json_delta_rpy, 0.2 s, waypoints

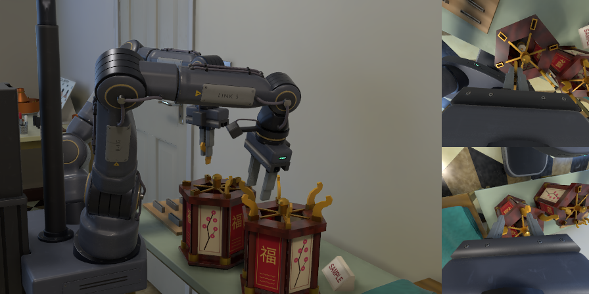R 321 -409 292, 0 29 -96, 1 96 29, 48. L 361 -82 298, 1 1 -100, 43 -90 0, 5. Base. Camera -312 -1381 642, 47 85 -22, 88 -48 2

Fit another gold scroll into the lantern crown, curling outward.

{"right": {"position": {"x": 0.1, "y": 0.2, "z": 0.1}}, "left": {"position": {"x": -43.2, "y": -35.9, "z": -2.7}, "rotation": {"roll": -0.2, "pitch": 0.1, "yaw": -5.5}, "grip": 0.00}, "base": {"forward": 0.0, "left": -0.1, "turn_left": 0.0}}
